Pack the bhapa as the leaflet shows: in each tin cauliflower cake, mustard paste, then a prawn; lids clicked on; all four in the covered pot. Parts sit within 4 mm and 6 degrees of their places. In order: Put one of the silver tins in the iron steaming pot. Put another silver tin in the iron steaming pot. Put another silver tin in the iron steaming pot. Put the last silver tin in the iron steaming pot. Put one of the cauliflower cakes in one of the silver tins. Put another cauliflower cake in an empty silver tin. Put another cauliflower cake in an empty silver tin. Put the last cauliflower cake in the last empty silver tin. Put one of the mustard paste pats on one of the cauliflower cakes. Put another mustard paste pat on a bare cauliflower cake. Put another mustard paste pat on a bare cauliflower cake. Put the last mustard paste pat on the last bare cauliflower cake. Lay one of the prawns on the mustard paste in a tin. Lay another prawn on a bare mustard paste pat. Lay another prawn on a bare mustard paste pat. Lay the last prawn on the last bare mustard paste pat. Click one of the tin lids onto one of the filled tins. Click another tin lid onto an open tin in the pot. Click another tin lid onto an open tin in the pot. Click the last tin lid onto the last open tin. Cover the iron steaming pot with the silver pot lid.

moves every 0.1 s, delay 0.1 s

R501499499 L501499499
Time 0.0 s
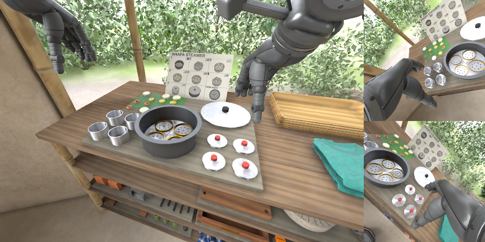C535 R536541317500600500506500600096t515488623i521606624m504606625r487607622l472604602e605520267 L436523338500600500493500400096t515512623i521394624m504394625r487393622l472396602e389520269

R501503500e499509506 L501503500e501511510
R500512501e498525516 L501511501e504531524
R500522502499500500500e497540524 L501522502499500500500e507550535
R501526502e496545525 L500526503e510555537
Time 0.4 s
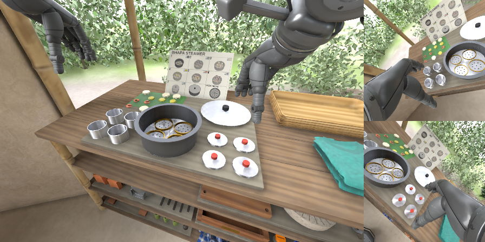C536 R536541316500600500506500600096t515488623i521606624m504606625r487607622l472604602e605521269 L436523337500600500493500400096t515512623i521394624m504394625r487393622l472396602e389522271

R501522500e496541523 L500523500e512551534
R500514496e496532518 L500514496e510536524
R500504494501500500500e496519512 L501503492501500501500
R500498494e497509507 L501496493
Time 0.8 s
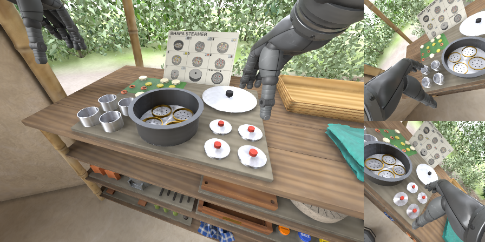C540 R535536307500600499506501600096t515488623i521606624m504606625r487607622l472604602e602525270 L436519328500600499494499400096t515512623i521394624m504394625r487393622l472396602e392530276

R500497496501500500500e499500501
Re500500500
R501501501
hold
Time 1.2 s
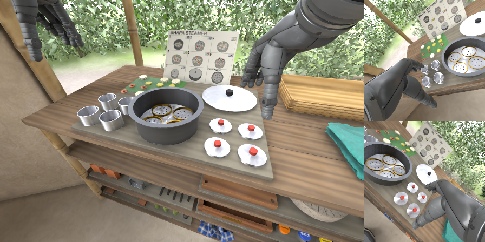C539 R535537308500600500506500600096t515488623i521606624m504606625r487607622l472604602e602526271 L436519329500600500494500400096t515512623i521394624m504394625r487393622l472396602e393530277

hold
Ri501500500r500495501
Rm501500500r500472499l501485506
Ri502500500m502500500r501441477l505454502
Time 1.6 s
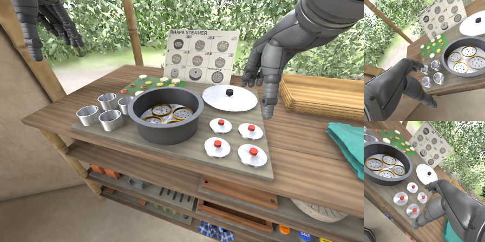C539 R535537308500600500506500600096t515488623i522605624m504606625r487602622l472604603e602526271 L436519329500600500493500400096t515512623i521394624m504394625r487393622l472396602e393530276

Rr502443452l507438477 L500499499
Rr504470449l505456453
Rl502485461
Rl501500480
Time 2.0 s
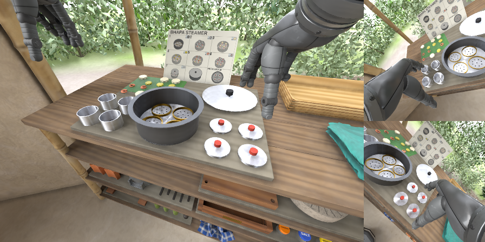C539 R535537308500600500506500600096t515488623i523606624m506606625r490540569l478538566e602526271 L436519329500600500494500400096t515512623i521394624m504394625r487393622l472396602e393530276

hold
Rr500500499l501500498
Rl500500499 Li499500500m500513500r500505501
Li497500500m500539491r500528499l501515506
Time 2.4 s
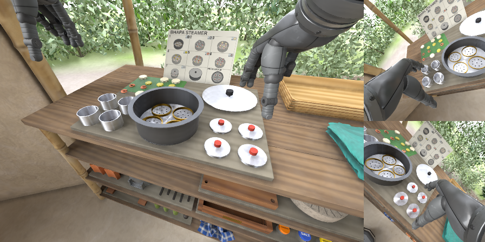C539 R535537308500600500506500600096t515488623i523606624m506606625r490540566l479539560e602526271 L436519329500600500494500400096t515512623i521394624m504397625r488394622l472396602e392530276

Li495500500m501555468r501559478l505546502
Li495500500m502544454r502557452l507562477
Lm502520462r503531449l505544453
Lm501505481l502515461
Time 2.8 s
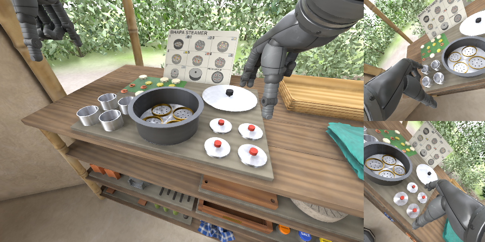C539 R535537308500600500506500600096t515488623i523606624m506606625r490540566l479539560e602526271 L436519329500600500494500400072t515512623i516395624m505455585r490459586l478456591e392530276

Ll500500480
hold
Lr500500499l501500498
Ll501500499
hold
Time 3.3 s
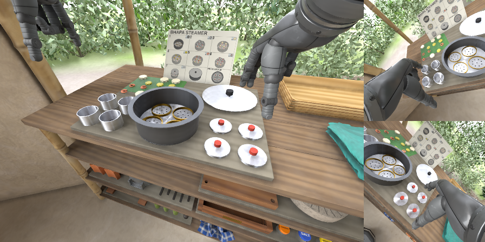C539 R535537308500600500506500600096t515488623i523606624m506606625r490540566l479539560e602526271 L436519329500600500494500400072t515512623i515395624m506457575r490460566l479461560e392530276

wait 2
R513499498t500502500i500495501m500498500e512498489 L495509505t500498501i500506502e492503494
R526499498t500507501i500490501m500493500e524495476 L488520513t500495502i500507502e484507488
R541499497t500512501i500486501m500488500e534495463 L480532520e478514486
R549499497t500514501i501488500m500488500e536501461 L477539524t500495501e481521489
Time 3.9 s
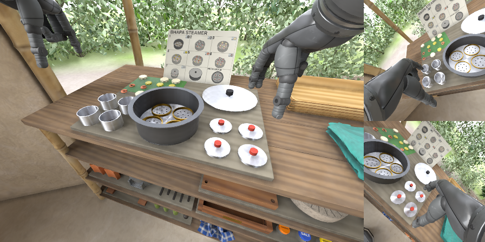C539 R542537308500600500506500600091t515493624i523597626m506601625r490540566l479539560e607525267 L433524332500600500494500400065t515509624i515401626m506457575r490460566l479461560e390531274

R554499498t500511500i501489500m500488500e534510464 L474544527t500496501i500504501e483526492
R555500498t500510500i500489500m500488500 L474544528t500487502i501514502m500500497r500499498l500500498e486525493
R555501498t500511500i500489500m500488500 L473544529500499499500t500497500i500502500m500500499r500499500l500500499
R554499497t500512500i500488500m500488500 L473543528t500490501i500508501m500500498r500500498l500500498
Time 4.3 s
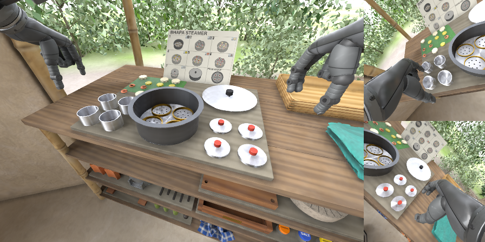C539 R563537307500600500506500600060t515508624i524581626m506585625r490540566l479539560e620528252 L422542343500600499493499400050t515499626i515410627m506457573r490460565l479461559e383540271

R551499497t500511500i500495500m501488500 L473543527501499500500t500506498i500491498m500500502r500500501l500500501
R546499498t500509500i500495500m501495500 L473544527
R534499498499500499500t500502500m500496500 L474543527
R523499499i500499500m500499500 L476542526
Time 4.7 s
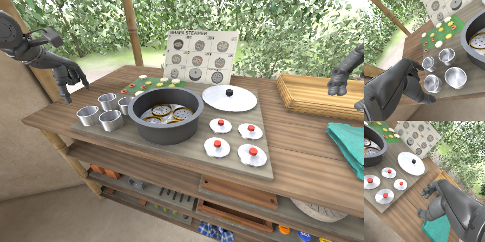C539 R582537307500600500506500600037t515521625i524572626m507573625r490540566l479539560e628536242 L411560355500600500494500400058t515503624i515403626m506457574r490460566l478461560e380548269

R511499499t500507499i499495499m500494499r500500499l500500499 L482536518l501500500
Rt500502500i500499500m500499500r500499500 L490528509
Rt500507499i500497499m500497499r500500499 L497515502
Rt500498500i500502500m500502500r500500501l501500500
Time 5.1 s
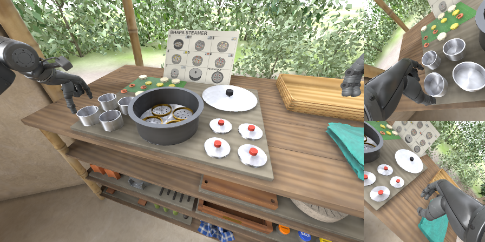C539 R587537306500600499506501600030t515525624i524569625m506569625r490540566l478539559e630538240 L405574362500600500495500400060t515504624i515402625m506457575r490460566l479461560e379555269

Rt500498500
L500498499
hold
hold
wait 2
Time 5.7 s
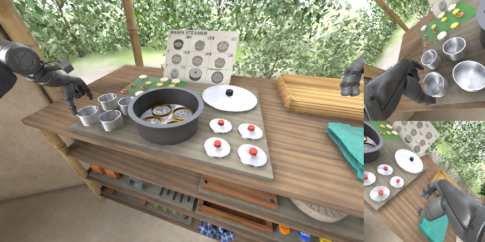C539 R586537307500600499506501600033t515523624i523571625m507571625r490540566l479539559e629538240 L405574362500600500495500400060t515504624i515402625m506457575r490460566l479461560e379555269

hold
R501498498 L501497498
hold
hold
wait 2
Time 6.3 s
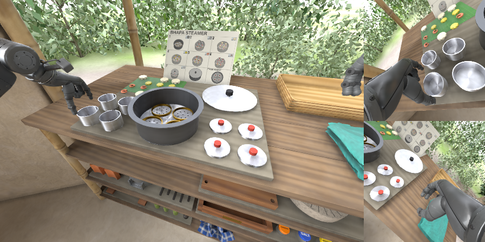C539 R587537306500600499506501600033t515523624i523571625m507571625r490540566l479539559e629537240 L405574361500600500495500400060t515504624i515402625m506457575r490460566l479461560e379555269

L502510498
L504520497
L503524497
L501517498
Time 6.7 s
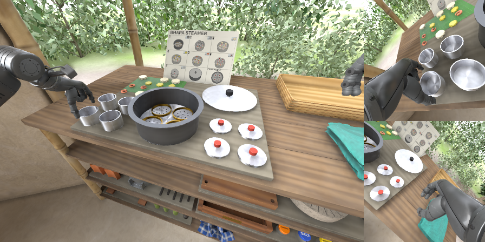C539 R587537306500600499506501600033t515523624i523571625m507571625r490540566l479539559e629537240 L406580361500600500494500400060t515504624i515402625m506457575r490460566l479461560e378558268

L500509499500499500500
hold
hold
hold
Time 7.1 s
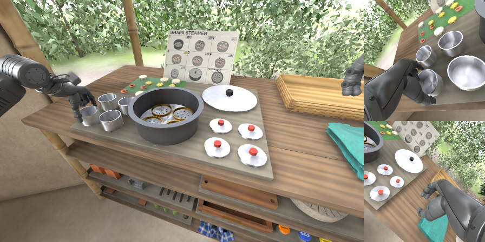C539 R587537306500600499506501600033t515523624i523571625m507571625r490540566l479539559e629537240 L406583361500600500495500400060t515504624i515402625m506457575r490460566l479461560e377559267

Lt500495500i500504500
Lt500493500i500506500
Lt500493500i500506500
Lt499493500i499506500
Lt499493500i499506500
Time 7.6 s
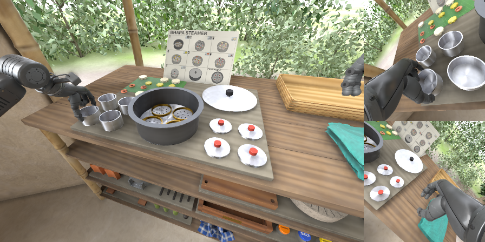C539 R587537306500600499506501600033t515523624i523571625m507571625r490540566l479539559e629537240 L406583361500600500495500400048t515496624i515409625m506457575r490460566l479461560e377559267

Lt500498500i500502500
Lt501492501i501508501m500500499r500500499l500500499
Lt501486500i501514500m500500497r500500497l500500497
Lt501482500i501518500l501500497
Lm500500497r500500497
Lt500482499m500500497r500500497l501499497
Lm500500497
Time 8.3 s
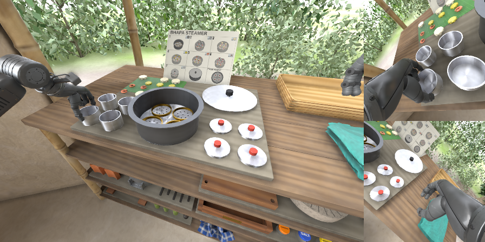C539 R587537306500600499506501600033t515523624i523571625m507571625r490540566l479539559e629537240 L406583361500600500495500400046t515495624i515411625m506456571r490460563l479461557e377559267

Lm500500497r500500497l500500498
Lt501482499i501518500m500500497r500499497l500500498
L500491499500502500500
L500479499500504500500m500500497r500499498l500499498
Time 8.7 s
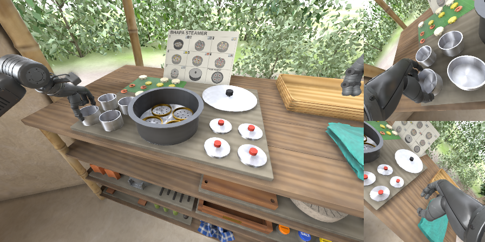C539 R587537306500600499506501600033t515523624i523571625m507571625r490540566l479539559e629537240 L406583361500600500495500400046t515494624i515410625m506456567r490459559l479460553e378558267

L504466499500507500500
R500499498 L510460500500509500500m500499497r500499498l500499499
L522461502501513500500
L536467504501516500500
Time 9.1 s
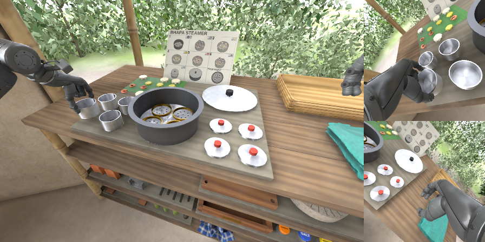C539 R587537306501600499506501600033t515523624i523571625m507571625r490540566l479539559e630537240 L408572361500600499487500401046t515494624i515410625m506456564r490458557l478459552e380555270

L547473505500517500500
L552475506500518500500e526485524
L553478506500518500500
L553483505500518500500
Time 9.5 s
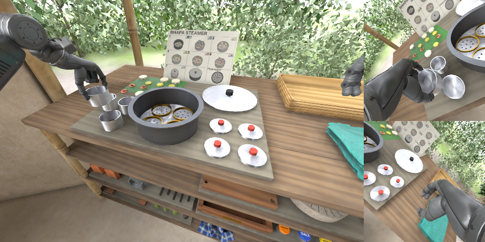C539 R587537306501600499506501600033t515523624i523571625m507571625r490540566l479539559e629537240 L425561363500600500465500406046t515494624i515410625m506455563r490458556l478459551e388550279

L555489505500517500500
L556493506501517500500
L556497507501517500500
L555498507500516500500
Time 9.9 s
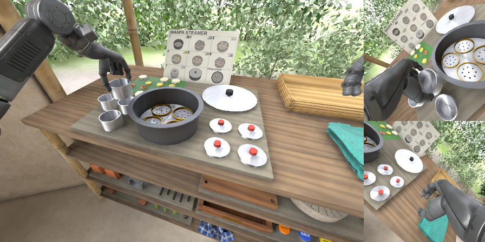C539 R587537306500600499506501600033t515523624i523571625m507571625r490540566l479539559e629537240 L446556366500600500443500418046t515494624i515410625m506455563r490458556l478459551e401546288

L554499506500516500500e539492517
L551499505500515500500
L542499504501513499500
L532498503501510499500
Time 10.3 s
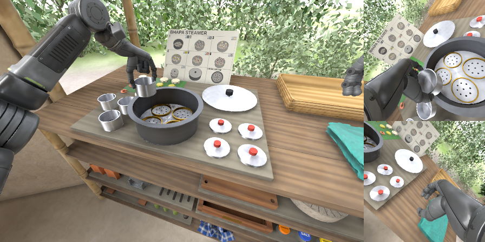C539 R587537306500600499506501600033t515523624i523571625m507571625r490540566l479539559e629537239 L468556369499600499426499432046t515494624i515410625m506455563r490458556l478459551e416543294

L518498501
L507498500500502500500
L500499499
hold
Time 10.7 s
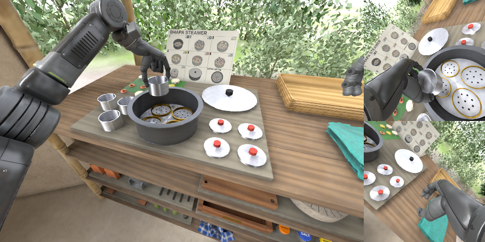C539 R586537306500600499506501600033t515523624i523571625m507571625r490540566l479539559e629537239 L477556370500600500420500440046t515494624i515410625m506455563r490458556l478459551e424542297

hold
hold
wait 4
L497499499
hold
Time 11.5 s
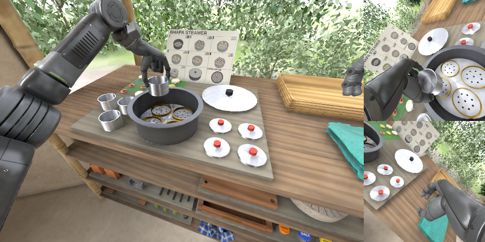C539 R587537306500600499506501600033t515523624i523571625m507571625r490540566l479539559e629537239 L477556370500600500420500440046t515494624i515410625m506455563r490458556l478459551e424542297

hold
hold
L499512498
L498527498
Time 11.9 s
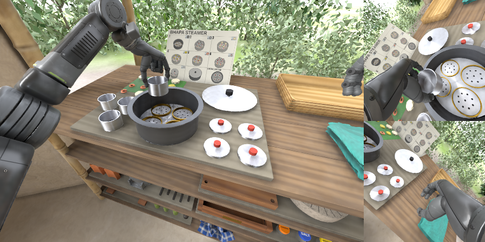C539 R587537306500600499506501600033t515523624i523571625m507571625r490540566l479539559e629537239 L477556370500600500420500440046t515494624i515410625m506455563r490458556l478459551e423542297

L497539499
L498539499
L499534499e490519498
L500525498
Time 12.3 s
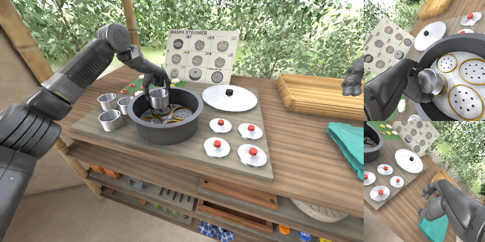C539 R587537306500600499506501600033t515523624i523571625m507571625r490540566l479539559e629537239 L476571370500600500420500440046t515494624i515410625m506455563r490458556l478459551e419551296

L499516499
L499513499
L499507499
hold
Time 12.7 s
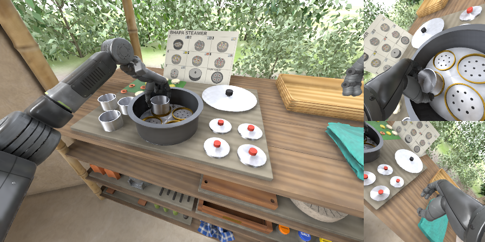C539 R587537306500600499506501600033t515523624i523571625m507571625r490540566l479539559e629537240 L477577370500600500420500440046t515494624i515410625m506455563r490458556l478459551e416556296

hold
hold
hold
L497493499
L497482499
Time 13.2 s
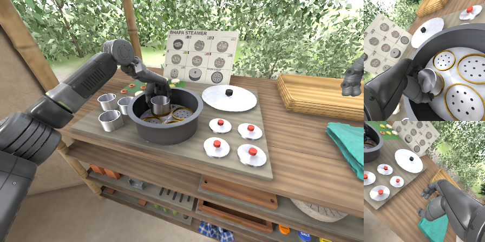C539 R586537306500600499506501600033t515523624i523571625m507571625r490540566l479539559e629538240 L477577370500600500420500440046t515494624i515409625m506455563r490458556l478459551e417556296

L498470499
L500463498
L500462498
L500464499
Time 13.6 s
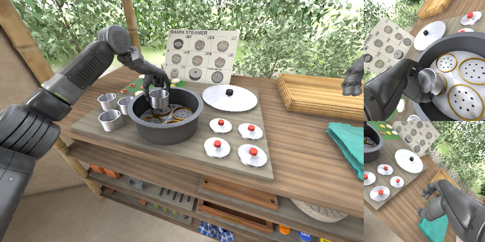C539 R587537306500600499506501600033t515523624i523571625m507571625r490540566l479539559e629537239 L476566370500600500420500440046t515494624i515410625m506455563r490458556l478459551e420549297

L500471499
L499479499
L498489499
hold
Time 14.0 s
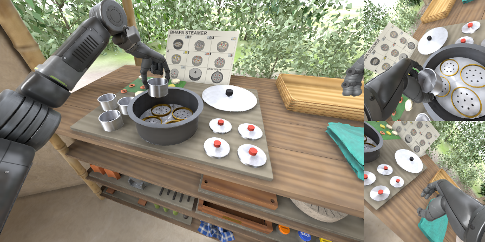C539 R587537306500600499506501600033t515523624i523571625m507571625r490540566l479539559e629537239 L476556370500600500420500440046t515494624i515410625m506455563r490458556l478459551e423543297

L499498499
hold
hold
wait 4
L499513499501500498500
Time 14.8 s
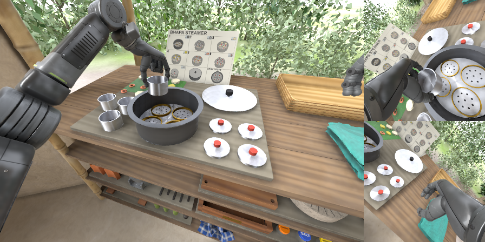C539 R587537306500600499506501600033t515523624i523571625m507571625r490540566l479539559e629537239 L477556370500600500420500440046t515494624i515410625m506455563r490458556l478459551e423543297

L499528499502500496500e482522498
L498541499502500496500
L498541499
L500535499
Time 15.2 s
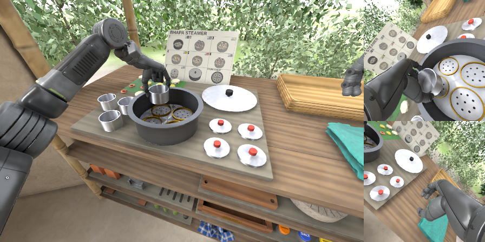C539 R587537306500600499506501600033t515523624i523571625m507571625r490540566l479539559e629537239 L477570370504600502420504440046t515494624i515410625m506455563r490458556l478459551e417553296

L500526499
L499517499
L499513498
L499507499
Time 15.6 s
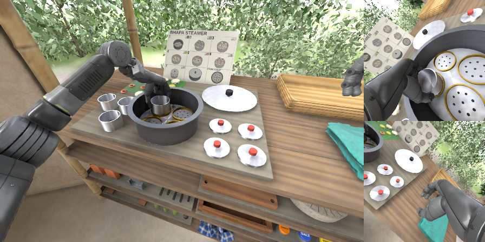C539 R587537306500600499506501600033t515523624i523571625m507571625r490540566l479539559e629537239 L477578370504600502420505440046t516494624i515410625m506455563r490458556l478459551e415558296

L498504500
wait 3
Lt500492500i500509500
Lt501500500i500501500
L499500499t500501500i500499500
Lt500501500i500498500
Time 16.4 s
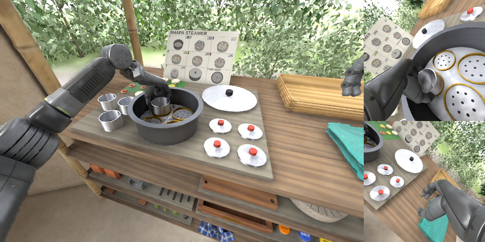C539 R587537306500600499506501600033t515523624i523571625m507571625r490540566l479539559e629538240 L477579370504600502420505440048t516495624i515409625m506455563r490458556l478459551e414559296

Lt500502500i500498500
Lt500502500i500498500
Lt499509500i500493500m500501504r500501503l500501502
Lt499508500i500495500m500501507l501502505
Lm500501507r500503504
